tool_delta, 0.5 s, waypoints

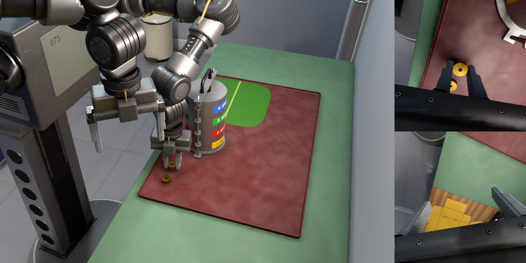R -127 506 577, 0 100 0, 96 0 29, 110. L -69 836 842, -1 100 0, 99 1 -13, 25. Base. Camera 867, 0 64 77, 100 -1 0

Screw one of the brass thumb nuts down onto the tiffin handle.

R500499500 L513504315500500500475 B500500500
